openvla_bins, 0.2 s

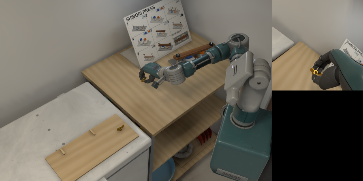R 42 -55 1562, -29 44 85, -63 -76 18, 7, tips 15 36 124, 24 59 125, 6 57 125, -10 43 56, -22 42 51. Base. Camera 1179, 0 -71 -70

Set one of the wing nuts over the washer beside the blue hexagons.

156 100 148 127 128 126 0 128 128 128 128 128 128 128 128 128 128 128 128 128 128 128 128 128 128
